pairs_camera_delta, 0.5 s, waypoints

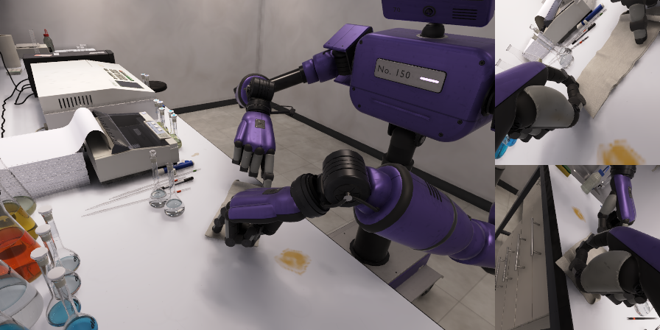R 25 62 1056, -20 92 34, 6 35 -93, 0, tips 57 136 166, 50 192 212, 10 70 112, -17 66 103, -38 66 95. L -1 223 769, -24 88 40, 85 39 -36, 0, tips 57 -137 166, 50 -193 212, 9 -71 112, -17 -66 103, -38 -65 95. Camera 583, 4 -87 -50

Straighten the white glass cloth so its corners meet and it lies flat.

R: position x=+52 y=+14 z=-17 rotation rx=-0.7 ry=+10.8 rz=+2.7 thumb thumb_x=+0 thumb_y=+1 thumb_z=+0 index index_x=-1 index_y=+0 index_z=-1 middle middle_x=+0 middle_y=+0 middle_z=-1 ring ring_x=+0 ring_y=+0 ring_z=+1 little little_x=+0 little_y=+0 little_z=+0 | L: position x=-31 y=-7 z=+11 rotation rx=-2.9 ry=+10.2 rz=+7.5 thumb thumb_x=+1 thumb_y=+0 thumb_z=+0 index index_x=+0 index_y=+2 index_z=+1 middle middle_x=+0 middle_y=+0 middle_z=+0 ring ring_x=+0 ring_y=+0 ring_z=+0 little little_x=+0 little_y=+0 little_z=+1
